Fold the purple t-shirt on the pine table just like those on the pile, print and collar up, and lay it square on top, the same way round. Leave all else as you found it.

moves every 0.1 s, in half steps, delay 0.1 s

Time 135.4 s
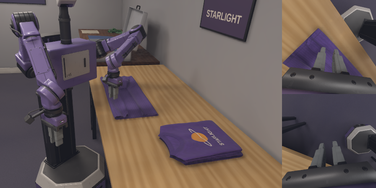C525 R425644433500600499418501557022e385540488 L468646546501600500418501558022e499565620

L506502501 B501500564
R504500502 B501500572
L498498504 B500500577
B499500580
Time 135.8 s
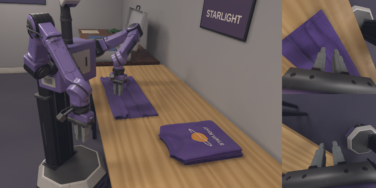C525 R452644442500600500410500543022e402540489 L475647561500600500410500543022e492565638

L498498502500498500500 B500500581
L500500500 B500500579
B500500573
B500500564
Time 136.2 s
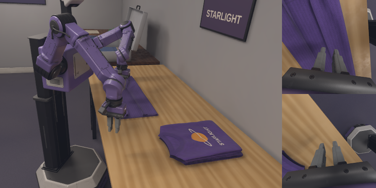C525 R482644461500600499402500522022e423540496 L478646582500600500402500522022e478565661

B500500553
B500500540
R498500498 B500500526
R498500496 L500500498 B500500511
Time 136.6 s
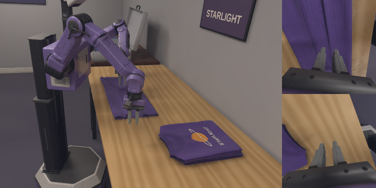C525 R500644477500600499400500506022e437540503 L478647596500600500400500506022e465565675

L500500496500502500500
R498500496
hold
hold
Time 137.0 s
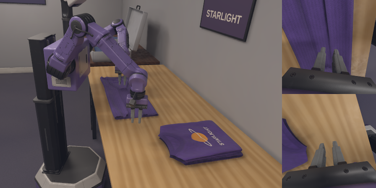C525 R502644479500600499400500504022e438540504 L477647598500600500400500504022e463565676

hold
R516500512500488500524 L496500486500488500524
R531500523500474502500 L495500470500474500500
R542502533502464502500 L491502459500464500500
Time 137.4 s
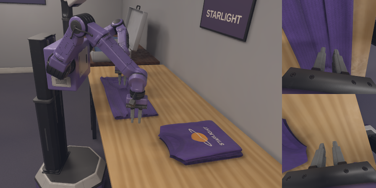C525 R502644479500600499400500504022e438540503 L477647598500600500400500505022e464565676

R544502535502464502500 L493502459500462500500
R543502537500464500500 L493502459500464500500
R542502535500464498500 L491502461498464500500
R541502538500464498500 L491502461498464500500
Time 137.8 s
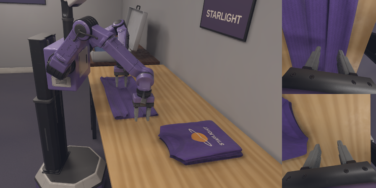C525 R509644484499600500401499484046e442543503 L476647591500600500401500484046e466565669

R538504536500466500500 L493504461498464500500
R536504536500466500500 L495504458500466500500
R534504536500466500500 L495504460500466500500
R533504538502466498500 L493504461500466500500
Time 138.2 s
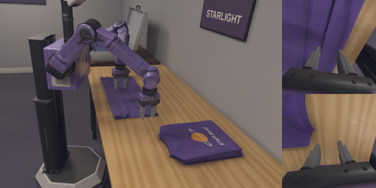C525 R516645491500600500407500463046e446546504 L475647584500600500407500463046e469566662

R531504539500466500500 L494504462500466500500
R528504537500466500500 L496504462500466500500
R528504537500466500500 L496504462500466500500
R524506537500468500500 L498504462500468500500
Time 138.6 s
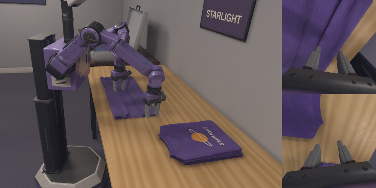C525 R523646498500600500418499442046e450549504 L474648576500600500418500442046e470567655

R523506538500468498500 L496506462498468500500
R518506536500468500500 L498506462498468500500
R516504536502468498500 L498506464498468500500
R512506537500470500500 L500504464500470500500
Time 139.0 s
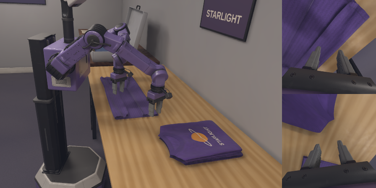C525 R527647505500600500432500427046e453552506 L473649569500600500432500427046e471568649

R512506537500470500500 L500504464500470500500
R510506535500470500500 L500506464500470498500
R506506536500470500500 L500506466500470498500
R504506536500470500500 L502506466500470500500
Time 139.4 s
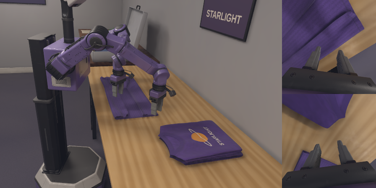C525 R529648511500600500447500415046e455554507 L473650563500600500447500415046e472570643

R504508538500470500500 L502506466500470500500
R504508538502470500500 L502508464500472500500
R505510540500472500500 L502508466500472500500
R503510540500472500500e508506517 L502508466500472500500
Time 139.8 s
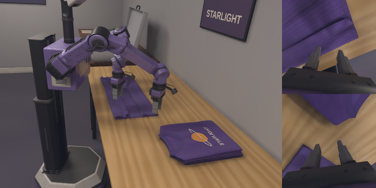C525 R530649518500600500463500407046e456555508 L473651557500600500463500407046e472571636

R503512540500472500500e508506519 L502508466498472500500
R501512540500472500500 L502508466498472498500
R501512542502472500500 L502508466500472498500
R501512542500472500500 L502510466500472500500
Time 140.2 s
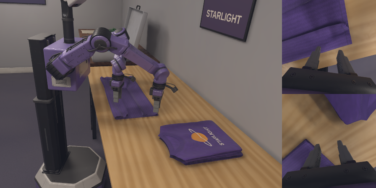C525 R530651525500600500480500402046e458556511 L474653550500600500480500402046e472573631

R499512542500474500500 L502510468500472500500
R499512542500474500500 L504510467500474500500
R497514545500474500500 L504510467500474500500
R495516543500474500500 L504512467500474500500
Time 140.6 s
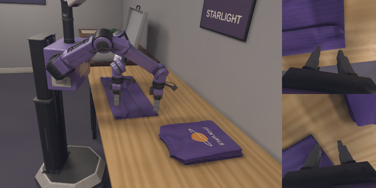C525 R530653532500600500496500400046e460558513 L474655544500600500497500400046e471576625

R495516543500474500500 L504512467498474500500
R493516543502474500500 L504512469500476498500
R493514545502474500500 L506512469500476498500
R489516546500476500500 L506512469500476500500
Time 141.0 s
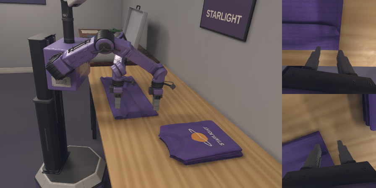C525 R530656540500600500512500401046e461559516 L475657539500600500512500401046e469579619

R491514543500478500500 L504512469498476500500
R493510529500484500500 L504508479
hold
R498502502 L502500498500498500500
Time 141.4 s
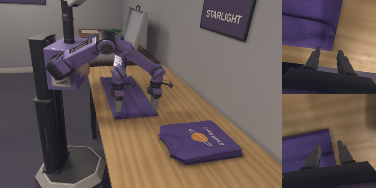C525 R528659547500600500526500403046e462561518 L476659533500600500526500403046e468582614

hold
hold
R503512506502502500500 L501512506502500500500
R503524510504502500500 L501526510506500499500
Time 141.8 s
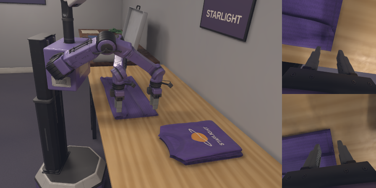C525 R528659547500600500527500404046e462561518 L476659533500600500527500404046e467582614

R505534511506500501500 L501534512508500501500
R505534509506500501500 L503534510
R503532508506500501500 L503532508504500502500
R503530506 L500530504504500502500
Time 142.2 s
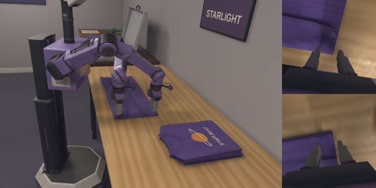C525 R529663549499600502526503404046e464564518 L476663535499600503527503404046e467584613

R500528504504500500500 L498528504
R500526502 L500526502
R500524500 L500524500
R500522500 L500522500
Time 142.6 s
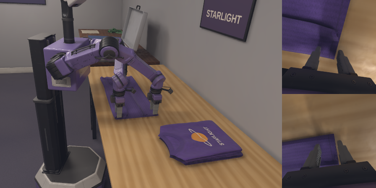C525 R529668550499600505526505404046e466568518 L477668536499600505527506404046e467587611

R500514500 L500514500
L500506500502500500500
L500500500
hold
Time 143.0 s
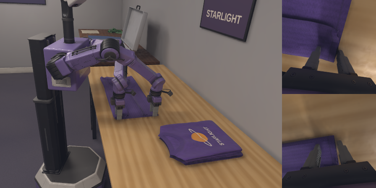C525 R529672550499600506526506404046e467569518 L477672535499600506527506404046e467589611

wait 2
L500500500
R500502500 L500502500
R500504500 L500504500
R500506502 L500506500
